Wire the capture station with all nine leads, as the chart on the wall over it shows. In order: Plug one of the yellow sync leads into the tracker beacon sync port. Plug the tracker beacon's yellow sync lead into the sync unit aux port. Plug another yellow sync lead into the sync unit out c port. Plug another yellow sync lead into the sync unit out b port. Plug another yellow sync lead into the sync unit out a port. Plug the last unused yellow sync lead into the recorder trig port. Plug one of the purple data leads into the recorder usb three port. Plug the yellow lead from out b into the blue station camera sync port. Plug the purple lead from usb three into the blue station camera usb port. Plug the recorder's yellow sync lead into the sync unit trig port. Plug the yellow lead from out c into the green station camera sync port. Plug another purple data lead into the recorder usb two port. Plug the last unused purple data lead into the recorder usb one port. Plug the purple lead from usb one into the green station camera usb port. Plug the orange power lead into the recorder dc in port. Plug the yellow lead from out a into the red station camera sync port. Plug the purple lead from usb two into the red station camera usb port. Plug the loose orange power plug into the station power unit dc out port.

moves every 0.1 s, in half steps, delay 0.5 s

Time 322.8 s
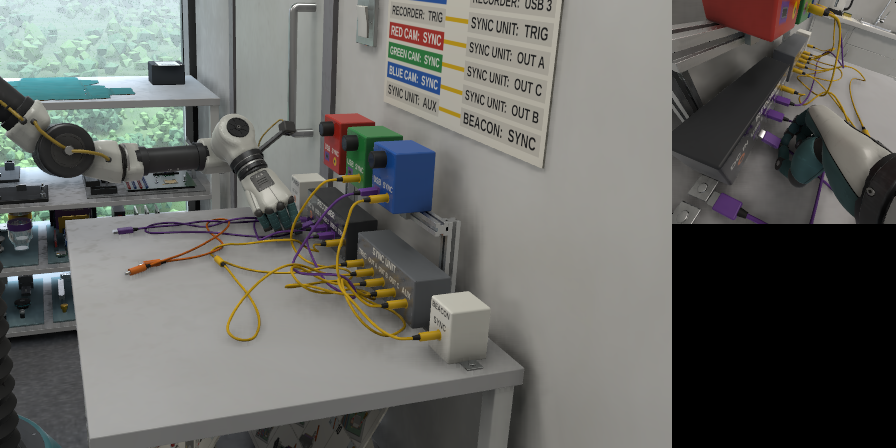C519 R485625601540591510536495407000t517537606i519552608m507545562r490543556l478542551e381585592

R500478506t502513493i501487491
R500478506t503514492i502486490
R502480507t503515491
R502484507i503485489
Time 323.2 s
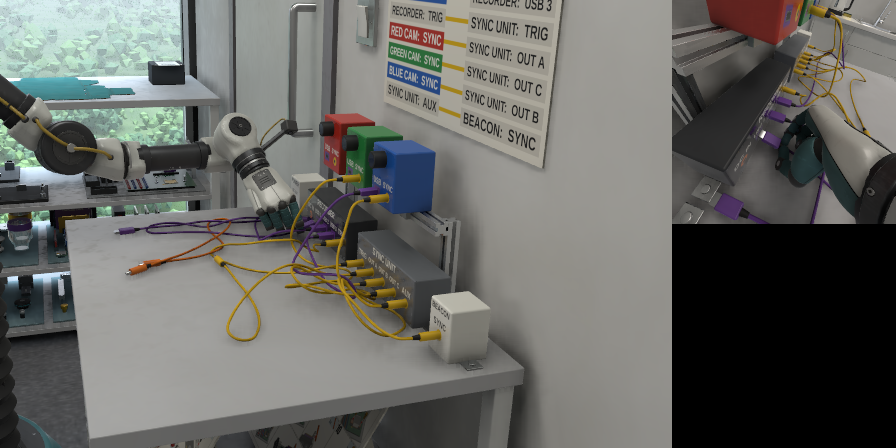C519 R485624601539591510535495407000t517537607i521553609m507545563r490543556l478542551e381584593

hold
hold
R503492506
hold
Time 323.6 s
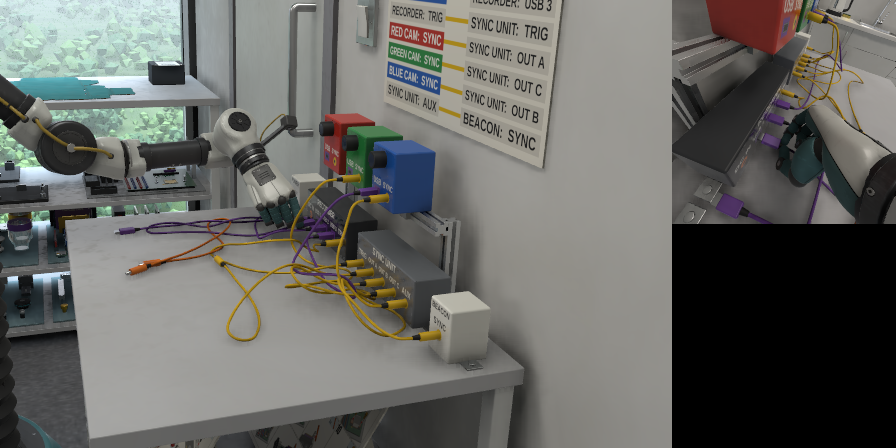C519 R485622602539591510535495407000t516538607i519553609m507545563r490543556l478542551e382584593

hold
hold
hold
hold
